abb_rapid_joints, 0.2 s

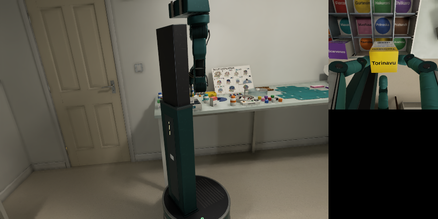R joints -56 0 120 38 -101 125, 197 290 989, 0 0 -100, 57 -82 0, 49, tips 0 -34 153, 32 19 153, -24 14 151. Torso joints 824. Base. Camera -687 -1013 1396, 41 86 -31, 89 -46 -9
MoveAbsJ [-55.9,0.2,120.1,37.5,-100.7,125.2], vmax, fine, tool0;
g_MoveTo 49.1;
Set_thumb [0.0,-34.0,152.6];
Set_index [32.1,18.5,152.9];
Set_middle [-23.8,13.8,150.7];
Set_torso [824.5];
Set_base [0.0,0.0,0.0];

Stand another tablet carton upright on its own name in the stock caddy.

MoveAbsJ [-56.1,0.0,120.1,37.3,-100.3,125.4], vmax, fine, tool0;
g_MoveTo 35.0;
Set_thumb [0.0,-29.2,150.7];
Set_index [25.5,14.0,150.9];
Set_middle [-25.9,14.8,150.7];
Set_base [0.1,0.0,0.0];
